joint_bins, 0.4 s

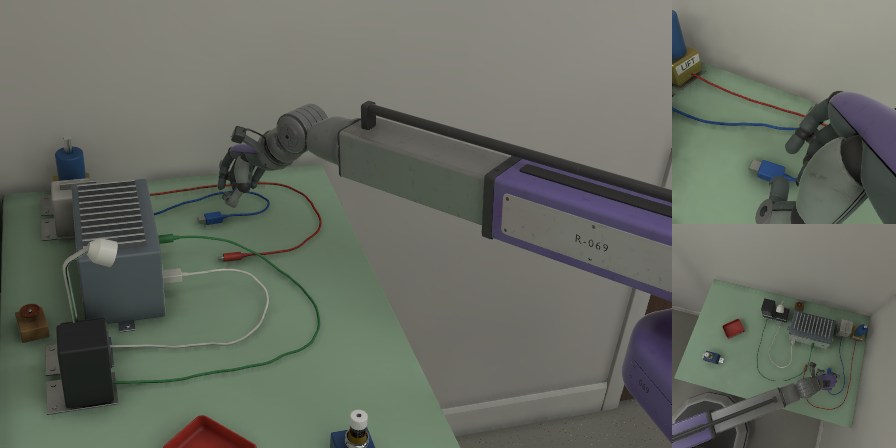R joints 58 84 236 2 -41 42, 535 -710 63, 48 4 -87, -1 -100 -5, 10, tips 17 27 104, 18 69 105, 7 36 87, -9 31 78, -18 32 70. Torso joints 663. Base. Camera 831 655 961, -29 -77 -56, -95 32 5

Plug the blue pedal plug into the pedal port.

132 121 136 134 136 119 27 128 128 128 128 128 128 128 128 128 128 128 128 128 128 128 128 128 128 128
